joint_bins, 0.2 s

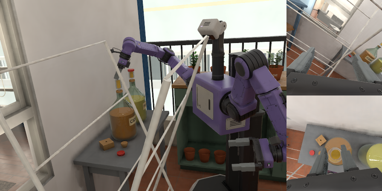R joints 151 56 57 93 69 106 8, 545 -343 408, 45 -10 -89, -20 -98 0, 34. L joints 164 25 -89 130 120 -136 90, 247 470 255, 89 -44 -12, -37 -85 39, 94. Torso joints 528. Base. Camera 713 1194 780, -20 -93 -32, -97 23 -9

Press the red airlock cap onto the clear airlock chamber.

132 123 130 127 131 134 127 184 128 128 128 128 128 128 128 255 128 128 128 128
